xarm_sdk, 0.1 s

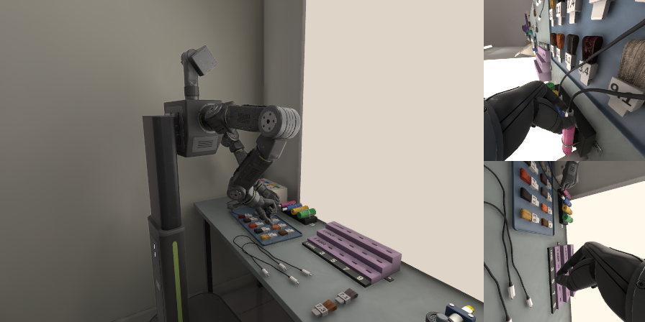R 177 -395 161, 22 -53 -82, 93 37 1, 0, tips 12 33 104, 15 42 105, 6 37 58, -8 34 51, -18 34 46. L 497 -88 55, 72 -12 -68, 23 97 7, 3, tips 15 -28 105, 13 -48 106, 5 -38 53, -9 -36 47, -18 -35 43. Base. Camera -413 -1046 574, 56 80 -19, 82 -58 -2
right.set_servo_cartesian([176.6, -395.0, 160.6, 179.6, 34.9, 111.7])
right.set_gripper_position(0)
right.move_thumb(12.4, 33.4, 104.1)
right.move_index(15.4, 42.4, 105.4)
right.move_middle(5.5, 36.8, 57.6)
right.move_ring(-8.1, 34.4, 51.0)
right.move_little(-17.7, 33.7, 46.3)
left.set_servo_cartesian([497.5, -87.8, 54.7, 174.0, 46.7, 162.2])
left.set_gripper_position(31)
left.move_thumb(15.4, -27.6, 104.7)
left.move_index(13.1, -48.4, 106.4)
left.move_middle(5.5, -37.8, 52.9)
left.move_ring(-8.9, -36.4, 47.0)
left.move_little(-18.2, -35.4, 42.7)
base.move(0.0, 0.0, 0.0)

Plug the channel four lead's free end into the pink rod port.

right.set_servo_cartesian([177.1, -394.5, 160.7, 179.6, 34.9, 111.7])
right.move_thumb(13.2, 36.4, 103.1)
right.move_index(15.0, 39.1, 104.2)
right.move_middle(5.5, 36.9, 57.8)
right.move_ring(-8.2, 34.7, 51.5)
right.move_little(-17.4, 33.7, 46.3)
left.set_servo_cartesian([503.0, -85.5, 55.8, 172.4, 51.1, 161.3])
left.set_gripper_position(0)
left.move_thumb(13.3, -42.0, 99.9)
left.move_index(15.6, -32.4, 100.4)
left.move_middle(5.4, -37.8, 53.6)
left.move_ring(-9.1, -36.6, 46.7)
left.move_little(-17.9, -35.4, 42.8)
base.move(0.0, 0.1, 0.0)
